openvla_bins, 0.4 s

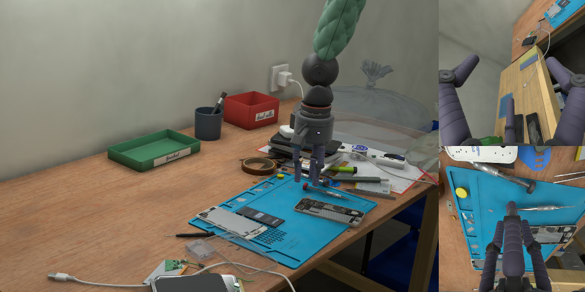R 198 68 1313, -5 93 35, 100 2 7, 34. L 434 86 627, -88 -4 48, 47 10 88, 102. Camera 564, 5 -93 -36

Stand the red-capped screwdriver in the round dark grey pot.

140 143 126 129 131 131 85 128 128 128 128 128 128 255
